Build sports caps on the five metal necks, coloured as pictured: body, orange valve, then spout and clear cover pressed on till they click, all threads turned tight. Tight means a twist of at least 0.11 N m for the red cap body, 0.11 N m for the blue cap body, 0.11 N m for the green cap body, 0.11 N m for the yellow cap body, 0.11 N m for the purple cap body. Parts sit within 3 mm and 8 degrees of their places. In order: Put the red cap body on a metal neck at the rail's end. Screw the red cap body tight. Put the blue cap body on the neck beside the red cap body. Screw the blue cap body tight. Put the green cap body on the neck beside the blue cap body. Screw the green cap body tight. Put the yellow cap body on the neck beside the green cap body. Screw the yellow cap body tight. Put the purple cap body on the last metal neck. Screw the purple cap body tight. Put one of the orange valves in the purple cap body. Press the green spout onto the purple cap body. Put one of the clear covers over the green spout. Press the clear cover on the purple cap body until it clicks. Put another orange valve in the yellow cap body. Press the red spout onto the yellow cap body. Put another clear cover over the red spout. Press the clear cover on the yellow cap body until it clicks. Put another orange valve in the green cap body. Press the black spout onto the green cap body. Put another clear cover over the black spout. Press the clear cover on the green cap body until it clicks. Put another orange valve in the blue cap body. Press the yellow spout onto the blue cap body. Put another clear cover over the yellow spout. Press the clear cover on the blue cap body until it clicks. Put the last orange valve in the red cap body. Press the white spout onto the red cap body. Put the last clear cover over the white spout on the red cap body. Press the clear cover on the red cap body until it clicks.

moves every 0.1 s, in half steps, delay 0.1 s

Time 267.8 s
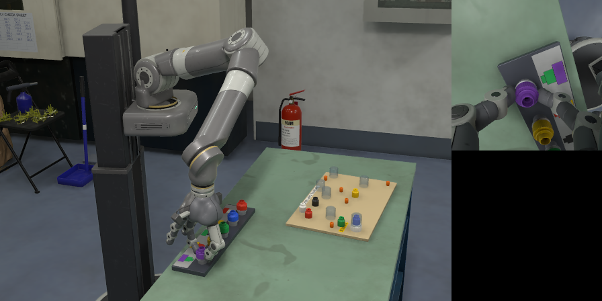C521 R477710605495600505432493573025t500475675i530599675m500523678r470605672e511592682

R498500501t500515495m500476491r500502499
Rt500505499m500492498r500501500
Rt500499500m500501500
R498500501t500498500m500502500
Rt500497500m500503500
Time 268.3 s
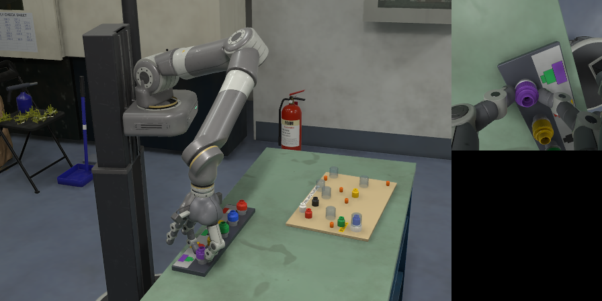C521 R477710605495600505431493572027t500474676i530599675m500524678r470605672e511592682

R497500499t500496500m500504500
Rt500492500i500512492m500507500r500509494
Rt500492500i500515491r500515489
R503500501t500496500i500516490r500512492
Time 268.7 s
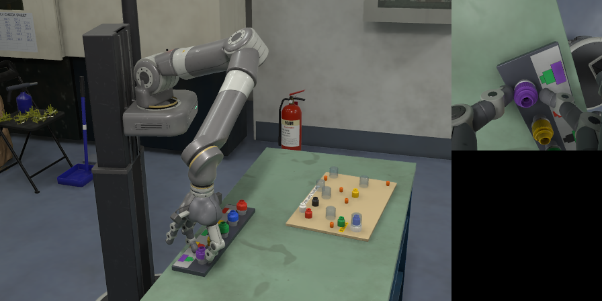C521 R476710605495600505432492573036t500469676i530601674m500528678r470606672e511592682

R503498501i500514490
R500488500i500508494r500506495
R501474502500498500500i500505495r500508493
R514456508502488499500i500505496
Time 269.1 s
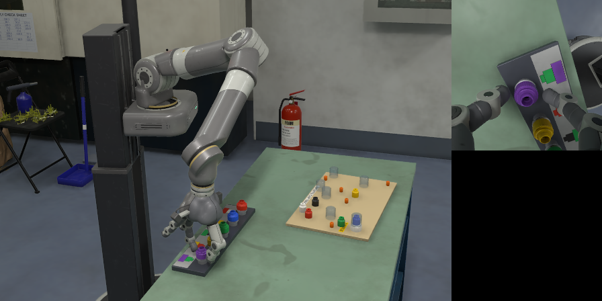C521 R477709605495600505432492573044t500465676i530620661m500532678r470618663e511592682

R533448515501472497500
R560460529502446496500
R587478542504422495500t500504500m500496500r500501499e510454550
R606490550501404494500t500511500m500495500e509456553
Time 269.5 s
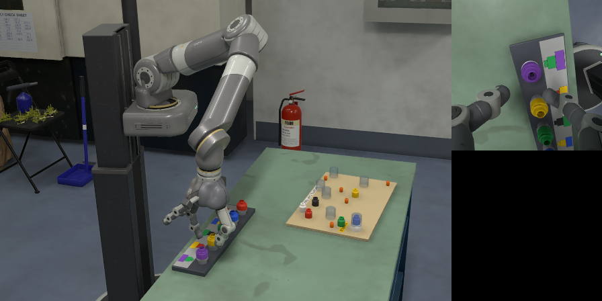C521 R484700609495600505417493556044t500465676i530624657m500532678r470624657e511582688

R616496555500396493500m500495500
R617498557501394494500t500505500m500495500
R619500556501392494500t500503500m500495500
R619500556501392494500t500501500m500499500
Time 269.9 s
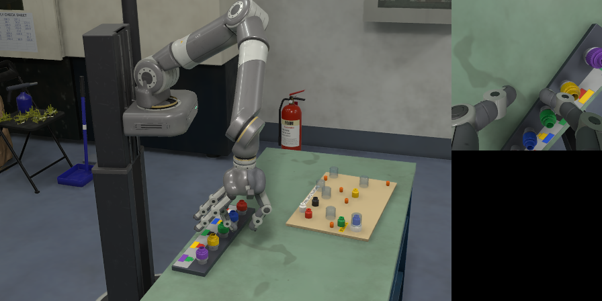C521 R508698620497600503402497482030t500474676i530625657m500527678r470625657e513573700

R617500557501394494500t500506498i500498502m500492497r500498502
R617500557500394496500t500501500i500500499m500498500r500500501
R619500556500394496500t500506498i500498501m500491497r500497502
R619498556500394496500t500510497i500495504m500484495r500494505
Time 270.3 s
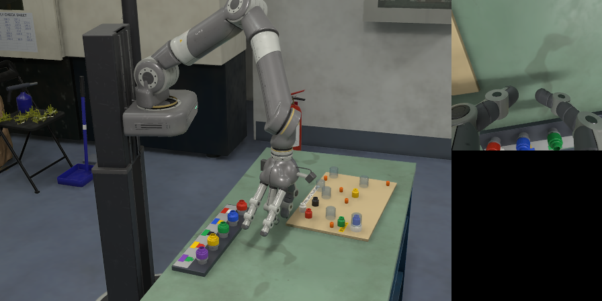C521 R534698632498600501447500415021t500477675i530624658m500521677r470624657e512568706

R616500555498394497500t500498501i500503497m500502501r500501499
R609500550498400497500i500503497r500503497
R597502546499412498500i500504497r500504497
R569506532499438498500t500497501r500505496
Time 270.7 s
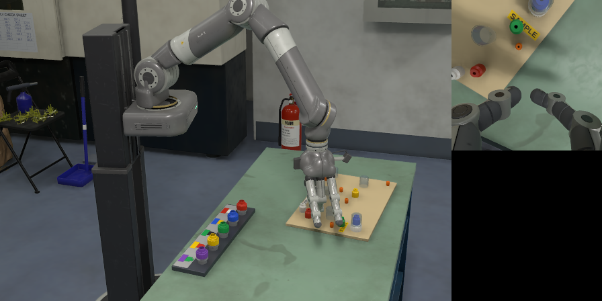C521 R560698644500600499525499403016t500479675i530618663m500518677r470619662e514569708

R540510520499462498500
R517508508499484498500i500505496
R504506502i500505496r500502498
Ri500504496
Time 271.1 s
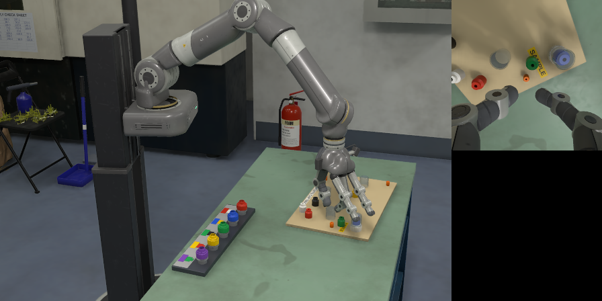C521 R571700650501600498556498417023t500476676i530621661m500522678r470623658e516572708

Rr500501499
R499498498500500500500i500503497
hold
R500502500
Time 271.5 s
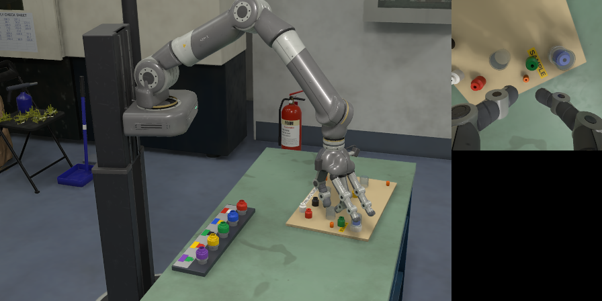C521 R571700649501600498556498417023t500476676i530621660m500522678r470624657e516572708

R500510500
R500520500
R499536498
R500546500
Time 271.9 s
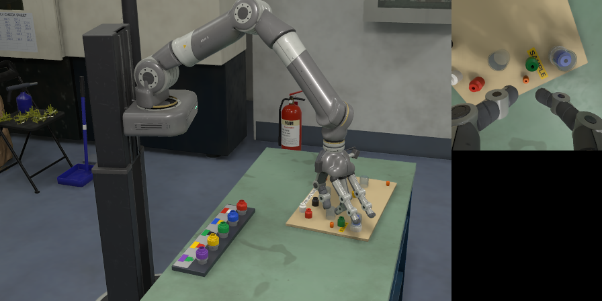C521 R571702649501600498556498417023t500476676i530623659m500522678r470624657e516573708

R500546500
R501536502t500504500i500502498m500497500
R500524500t500505500m500496500
R500514500t500505500m500496500
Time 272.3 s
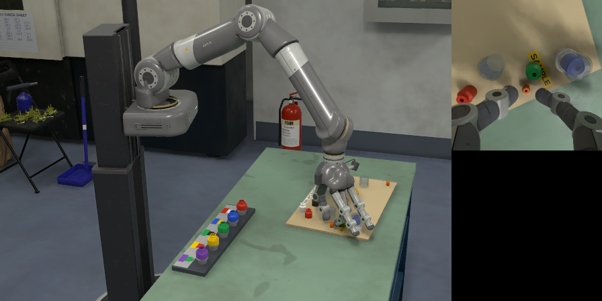C521 R571712649501600499555498417022t500476676i530623659m500522678r470624657e519579705

R500508500t500505500m500496500
R500504500t500505500m500496500
R500502500t500505500m500496500
Rt500505500m500496500
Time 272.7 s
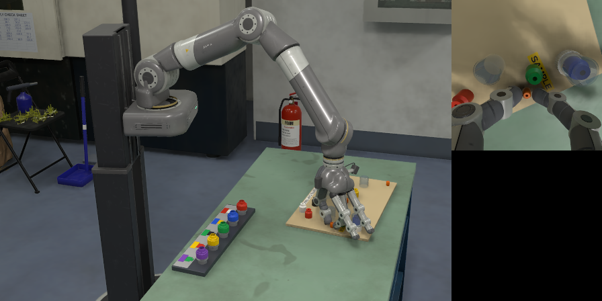C521 R571714649501600498555498417011t500482676i530622660m500517678r470624657e519580705

Rt500501499m500498499
Rt500504498i500501499m500492497r500496503
Rt500508496i500496503m500487494r500493506
Rt500509496i500493506m500486494r500493506
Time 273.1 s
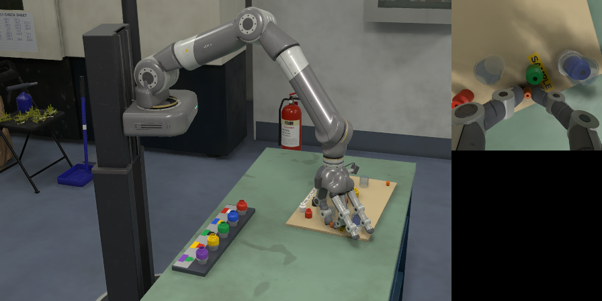C521 R571714649501600498555498417008t500484676i530621660m500516678r470624658e519580705

Ri500492506r500492506
Ri500494504r500492506
Rr500492506
Ri500494504r500492505
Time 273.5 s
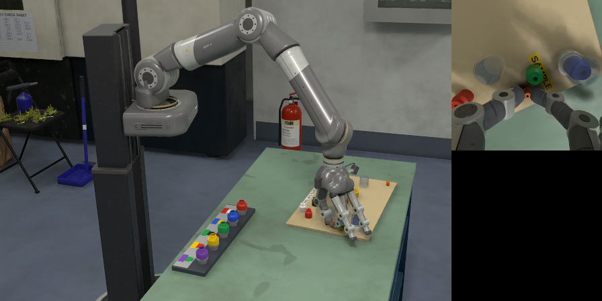C521 R571714649501600498555498417006t500485675i530611668m500515677r470614665e519580705

Ri500493504r500492505
Rr500492505
Ri500496502r500492504
Ri500496502
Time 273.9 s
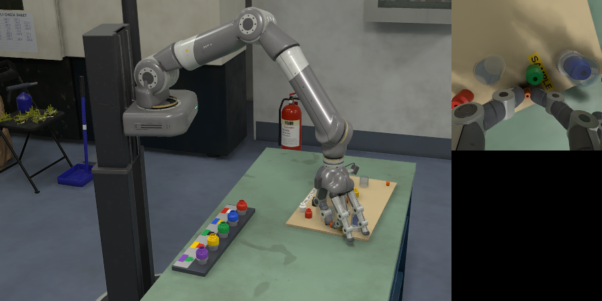C521 R571714649501600498555498417006t500485675i530604672m500515677r470605672e519580705

Ri500496502r500496502
Ri500496502r500495502
Ri500496502
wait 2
R500488500
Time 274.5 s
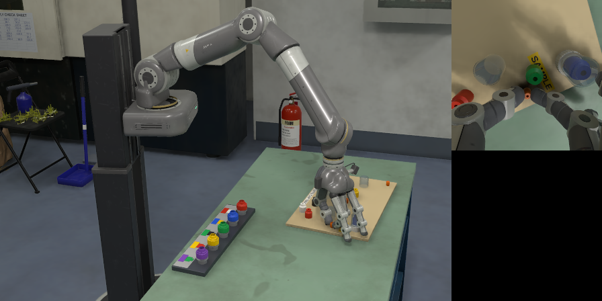C521 R571714649501600498555498417006t500485675i530598675m500515677r470595676e519580705

R497474499
R487450494
R470432486
R440428471e462442500
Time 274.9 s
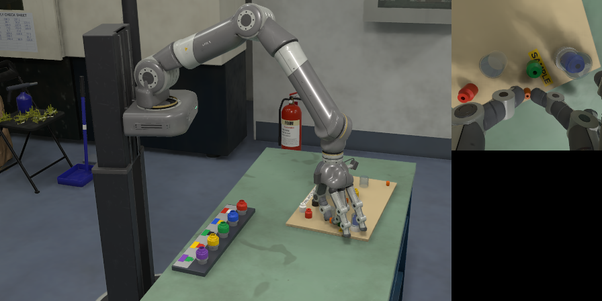C521 R570708649501600498556498417006t500485675i530597676m500515677r470595676e517576706

R411436459e454440491
R394458450
R384478445
R380494443
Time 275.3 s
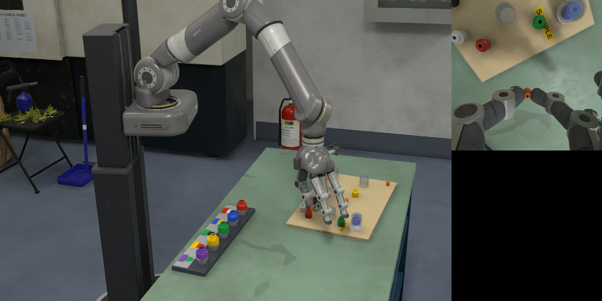C521 R552695641502600498556497417006t500485675i530597676m500515677r470595676e507563704

R381498444501500502500
R381500444
R381500444501500502500
R380500443
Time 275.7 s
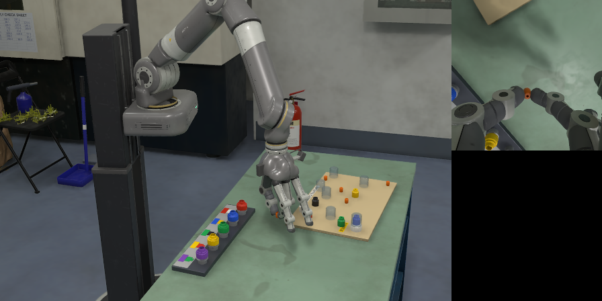C521 R526694628501600499556498417006t500485675i530597676m500515677r470595676e496557695

R378500444
R381500444
R382500446501500502500
R390500448
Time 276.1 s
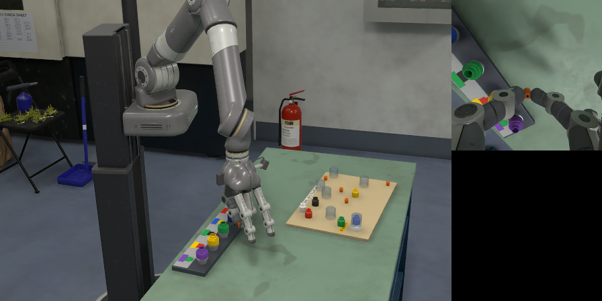C521 R499694616501600499556499417006t500485675i530597676m500515677r470595676e484555685

R403502454
R432506469
R461510482
R483508492
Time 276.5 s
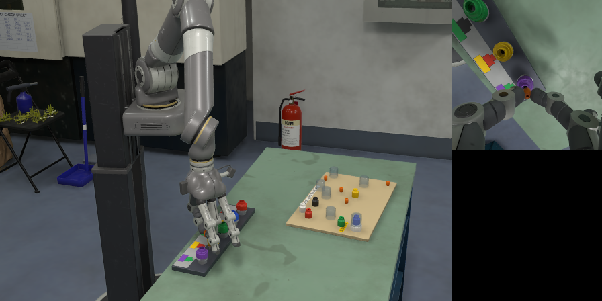C521 R479695606501600500556499417006t500485675i530597676m500515677r470595676e475556677

R496506498
hold
hold
hold
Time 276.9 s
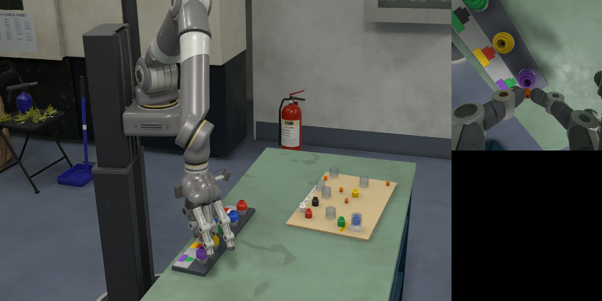C521 R476696605501600500556499417006t500485675i530597676m500515677r470595676e474558675

R499506503497500499500t500510496i500499500m500484493
R499514503493500497500t500511496m500481492
R501524502i500498500
R500530500t500512496
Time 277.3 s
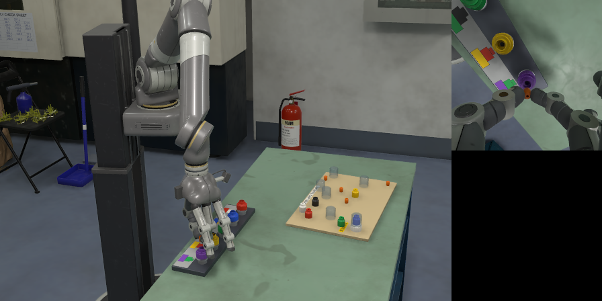C521 R477698605502600497556497417006t500485675i530596676m500514677r470595676e473557675

R500530500t500512495
R500524500
R500514500
R500510500
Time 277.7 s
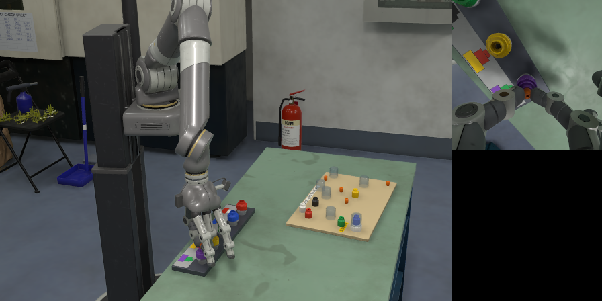C521 R477704605502600497556496417006t500485675i530594676m500514677r470595676e474560673

R500510500
R500510500
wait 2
R500504500t500506498m500490496
R498500501t500500501m500499500
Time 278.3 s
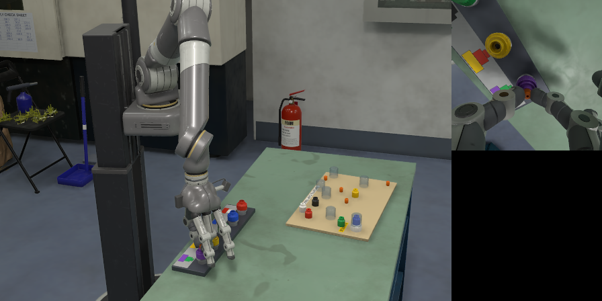C521 R477704605502600496556496417006t500485675i530594676m500514677r470595676e474561672

R498500501t500498500m500501500
Rt500497500m500502500
Rt500496499m500503499
Rt500493500i500509496m500506500r500509496
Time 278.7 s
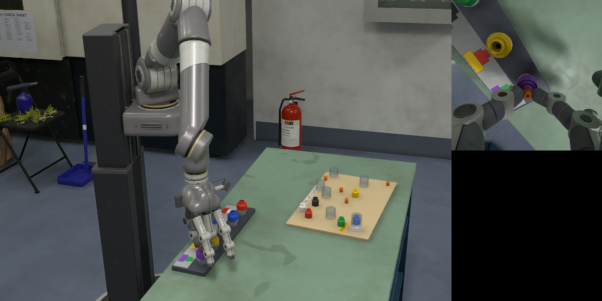C521 R476704605502600497556496417010t500483675i530594676m500517678r470595676e474560673

Rt500493500i500516491m500507500r500517491
Ri500517491m500504501r500517490
R501488502i500516490r500516489
R503476501i500513491r500514489
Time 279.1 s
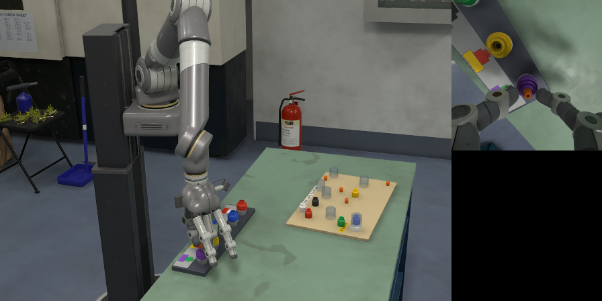C521 R476704605502600497556496417023t500477675i530611668m500523678r470611668e474560673

R513472506500496500500i500511491r500511492
R530478514500490500500t500496501m500503500r500507494
R562486528500478500500t500494501i500505496m500505500
R593494541500468500500
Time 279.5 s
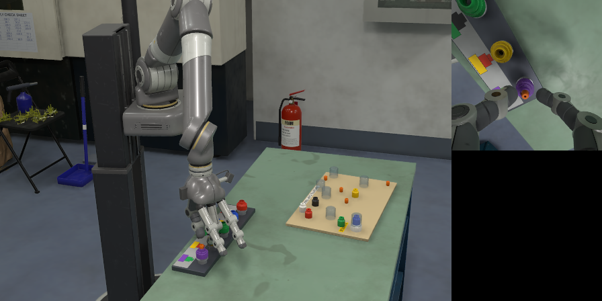C521 R481699608502600497560496420026t500475676i530623658m500524678r470623658e474557676

R614500552501460502500t500497500r500505496
R625500557501456502500m500501500r500505496
R625500557501456502500
R627500558500456500500e550508535
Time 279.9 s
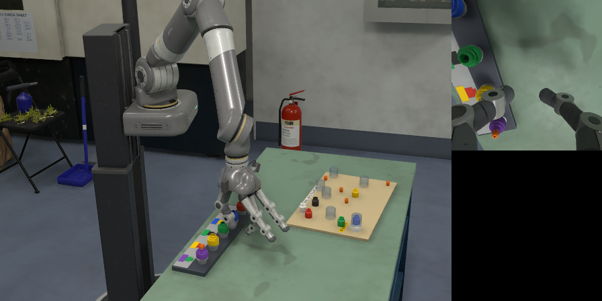C521 R506698619502600498582497443034t500471676i530625657m500527678r470623658e482556683

R627500558500456500500
R627500558500456500500
R625500557502456499500
R625500557502456499500
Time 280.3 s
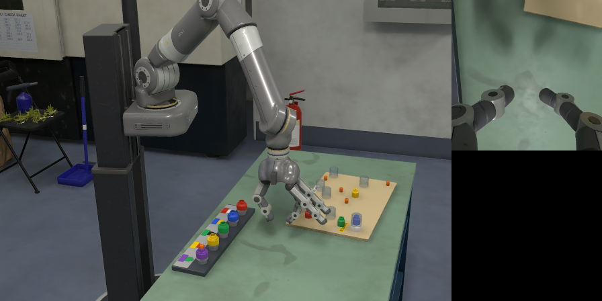C521 R534698632502600499596498473034t500471676i530625657m500527678r470624657e493558690

R625500557499456498500
R627500558499456498500
R621500555501458497500
R610502549501460497500
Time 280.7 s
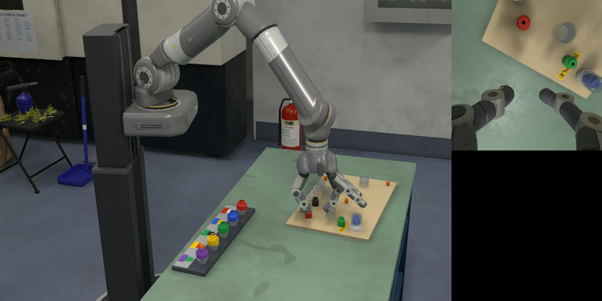C521 R562698644503600500600497507034t500471676i530625657m500527678r470624657e503564694

R582506538501470497500
R553508526500482500500
R526508512500492500500
R508506502
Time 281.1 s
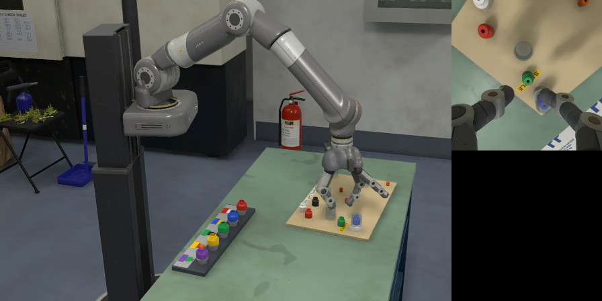C521 R578700652502600501596497527034t500471676i530625657m500528678r470625657e510572697

hold
hold
hold
hold
hold
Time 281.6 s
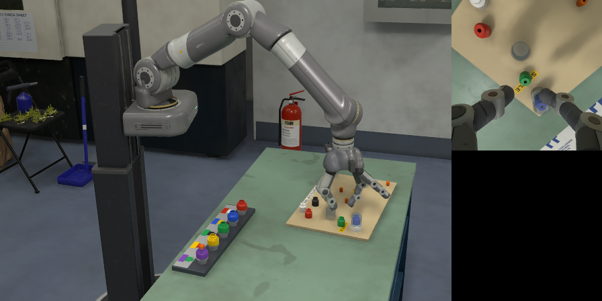C521 R578700652503600501596497527034t500471676i530625657m500527678r470625657e511573697

hold
R499500498
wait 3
R500508500
R500518500
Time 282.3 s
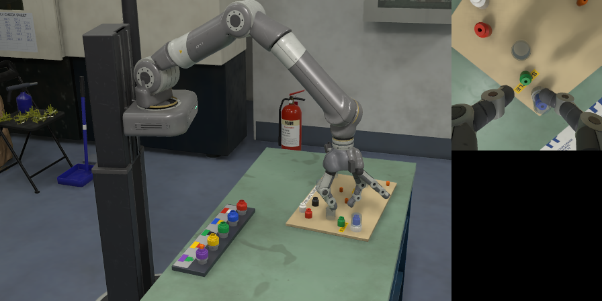C521 R578700652503600501596497527034t500471676i530625657m500527678r470625657e511573696

R501532502
R501542502
R500542500
R501532497t500504500m500496500
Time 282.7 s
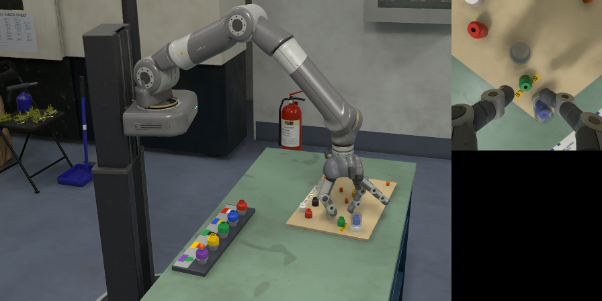C521 R578707652503600501596497527034t500471676i530625657m500527678r470625657e512577695

R500520500t500505500m500495500
R501512502t500505500m500495500
Rt500505500m500495500
R500504500t500505500m500495500
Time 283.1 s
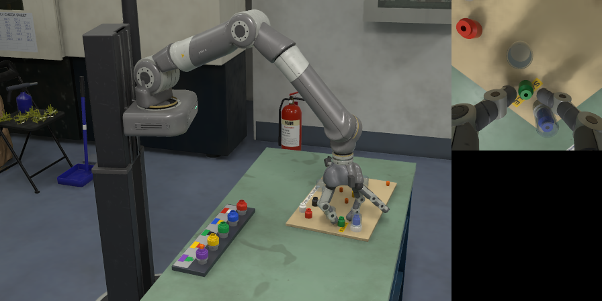C521 R579712652503600501596497527026t500475676i530625657m500523678r470624657e514580694

Rt500505500m500495500
Rt500505500m500495500
Rt500502499m500497498
Rt500504498i500497502m500492497r500497502
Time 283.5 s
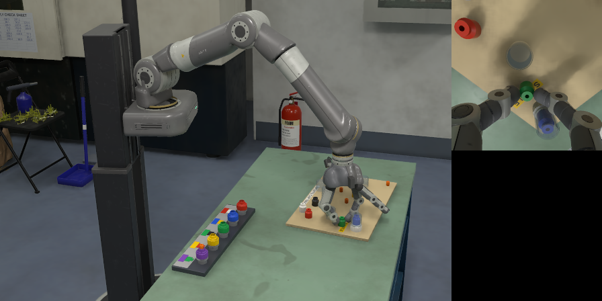C521 R579712652503600501596497527018t500479676i530625657m500520679r470624657e514580694

Rt500507497i500493506m500487495r500493506
Rt500508497i500493506m500487495r500493506
Rt500508497i500492506m500487495r500492506
Rt500509497i500492506r500492506
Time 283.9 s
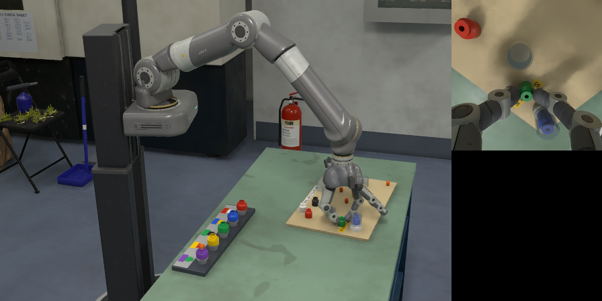C521 R579712652503600501596497527016t500479676i530619662m500518678r470618663e514580694

Ri500492506r500492506
Ri500492505r500492505
R500498500i500492505r500492505
R500488500i500493504r500493504
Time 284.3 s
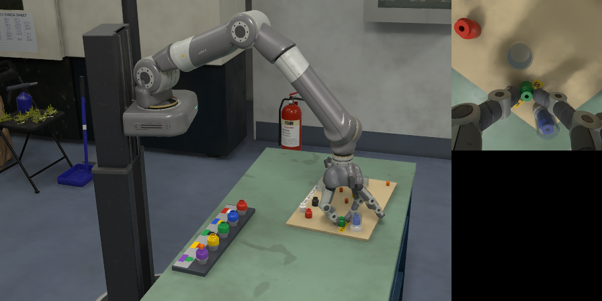C521 R579712652503600501596497527015t500479676i530608670m500518678r470608670e514580694

R497472499i500492504r500493504
R481448493
R462428484i500494503r500495502
R431424468i500494503r500496502
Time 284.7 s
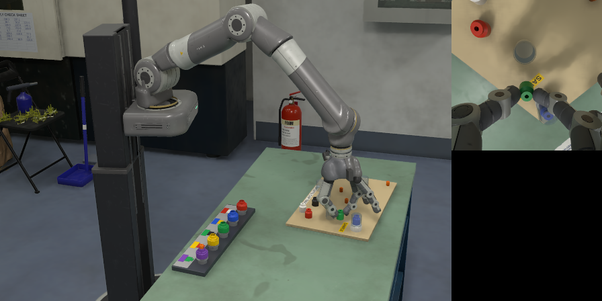C521 R576704650503600501596497527015t500479676i530600674m500518678r470601674e511575695

R404434456
R385456447r500496502
R375478443
R372494441e442468475
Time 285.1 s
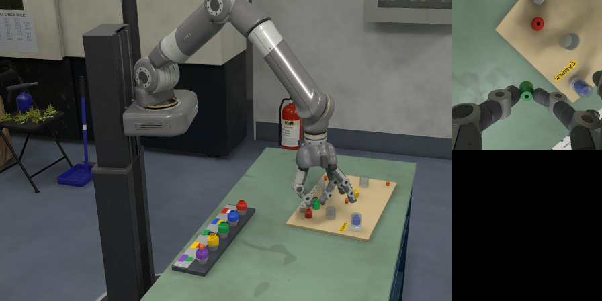C521 R554692641504600501596496527015t500479676i530595676m500518678r470596676e498561693

R374500441
R374500441
R374500441
R374500441
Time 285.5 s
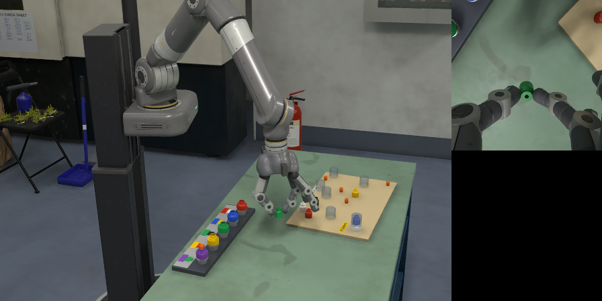C521 R527692627504600501596496527015t500479676i530595676m500518678r470595677e485555686

R374500441
R373500442498500501500
R375500443
R382500446
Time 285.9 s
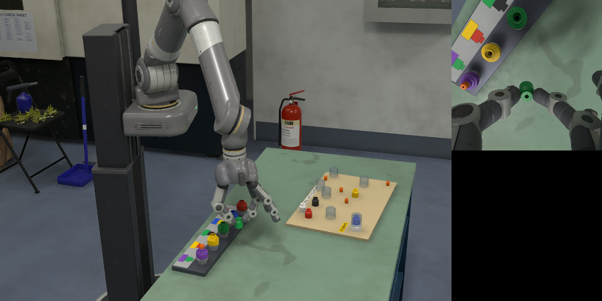C521 R499692615504600500596496527015t500479676i530595676m500518678r470595677e471552680

R395504452
R421508464
R451508478
R479506489
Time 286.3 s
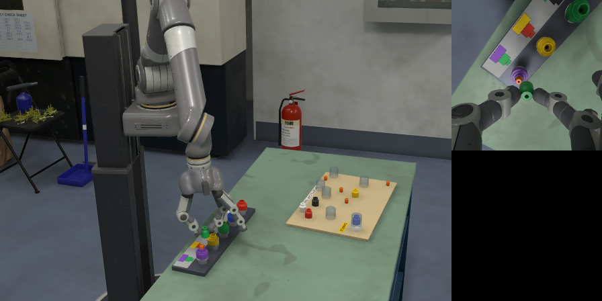C521 R478693605504600501596496527015t500479676i530595677m500518678r470595677e460554674

R495504496
R500504500
hold
hold
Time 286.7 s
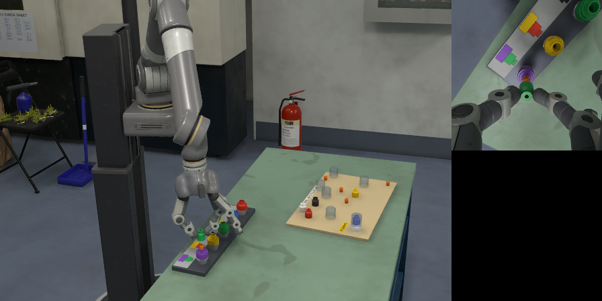C521 R477694605503600500596497527015t500479676i530595677m500518678r470595677e459555672

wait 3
R501498502
hold
R501500502
hold
hold
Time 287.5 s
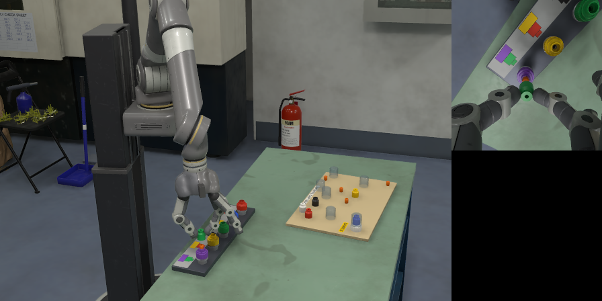C521 R477694605503600500596497527015t500479676i530595677m500518678r470595677e459554673

R500508500501500502500t500511496i500502499m500484494r500502499
R500516500t500518492i500504498m500473488r500504498
R500526500t500524489i500503499m500466482r500502498
R500532500i500500499m500466482r500500499
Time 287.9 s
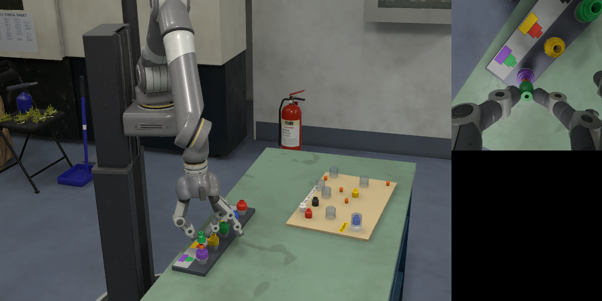C521 R477696605502600501596497527014t500480675i530597675m500517677r470597675e460556672

R500530500i500498501m500466482r500498501
R500524500
R500518500i500499501
R500516500
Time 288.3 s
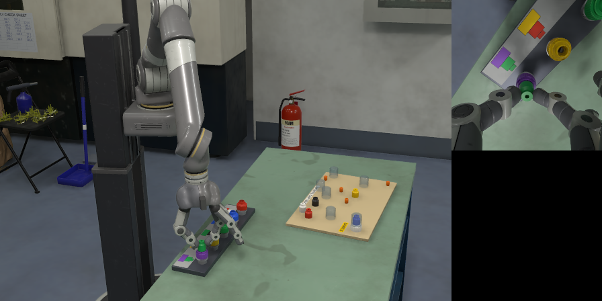C521 R477702605502600501596497527013t500481675i530596676m500517677r470596676e460559669

R500516500
R500518500
hold
R501518502
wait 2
R501508502t500512496m500481493
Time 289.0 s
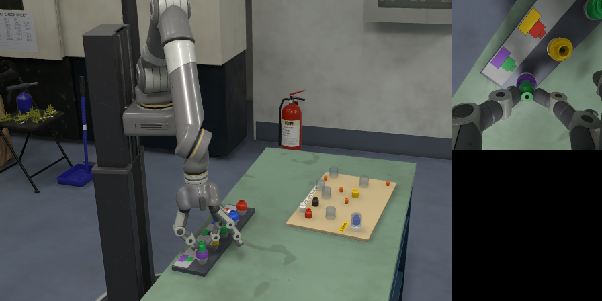C521 R477703605503600500596497527013t500481675i530595676m500518677r470595676e460560668

R501500502t500499500m500499500
R500500500t500499500m500501500
Rt500498500m500502500
Rt500497500m500503500
Rt500493500i500508496m500507500r500508496
